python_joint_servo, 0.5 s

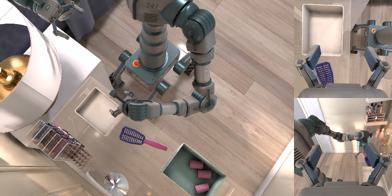R joints 42 19 2 124 -63 89 -12, 339 -94 518, -20 98 -7, 98 19 -10, 96. L joints 25 36 -24 116 -108 93 -42, 415 137 163, 3 -56 -83, -100 -4 0, 96. Torso joints 381. Camera 547 429 1531, -17 -15 -98, -65 76 0
right.servo_j([0.736, 0.334, 0.040, 2.157, -1.098, 1.549, -0.214])
right.gripper.move(0.096)
left.servo_j([0.443, 0.628, -0.425, 2.032, -1.883, 1.622, -0.735])
left.gripper.move(0.096)
torso.move(0.381)

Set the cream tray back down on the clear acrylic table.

finish()
